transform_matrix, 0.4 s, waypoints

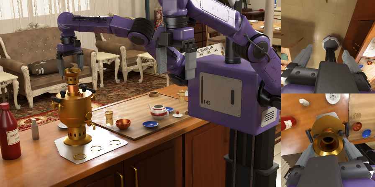R 424 -578 1266, -1 0 -100, -100 -3 1, 89. L 561 169 1409, 0 0 -100, 0 -100 0, 94. Base. Camera 1360 912 1684, -64 -71 -29, -74 68 -3
right matrix: 0.027 -1.000 -0.006 0.424 -1.000 -0.027 0.000 -0.578 -0.001 0.006 -1.000 1.266; gripper: 0.089
left matrix: 1.000 -0.001 0.001 0.561 -0.001 -1.000 0.001 0.169 0.001 -0.001 -1.000 1.409; gripper: 0.094
base: 0.000 0.000 0.000

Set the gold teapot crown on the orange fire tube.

right matrix: 0.027 -1.000 -0.005 0.424 -1.000 -0.027 0.000 -0.579 0.000 0.005 -1.000 1.255; gripper: 0.084
left matrix: 1.000 -0.001 0.002 0.560 -0.001 -1.000 0.001 0.170 0.002 -0.001 -1.000 1.409
